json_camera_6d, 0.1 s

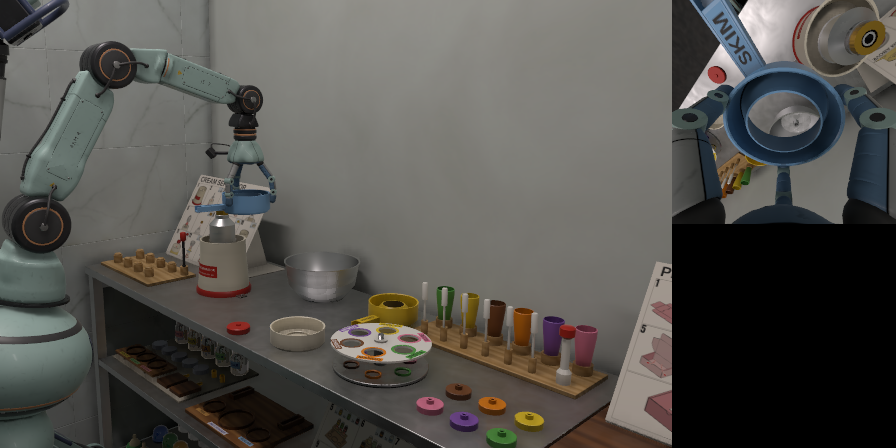R -235 -71 1702, -1 98 20, 51 -16 84, 118, tips 0 -67 148, 59 33 147, -59 33 147. Base. Camera 567, 1 -98 -20
{"arm": {"position": [-0.235, -0.071, 1.702], "rotation": [-0.859, -0.109, 0.501, 0.512, -0.164, 0.843], "gripper": 0.118, "thumb": [0.000, -0.067, 0.148], "index": [0.059, 0.033, 0.147], "middle": [-0.059, 0.033, 0.147]}, "base": [0.000, 0.000, 0.000]}

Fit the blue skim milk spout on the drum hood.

{"arm": {"position": [-0.253, -0.080, 1.723], "rotation": [-0.652, -0.162, 0.741, 0.758, -0.125, 0.640], "gripper": 0.103, "thumb": [0.000, -0.041, 0.149], "index": [0.020, 0.011, 0.144], "middle": [-0.019, 0.013, 0.144]}, "base": [0.000, 0.000, 0.000]}
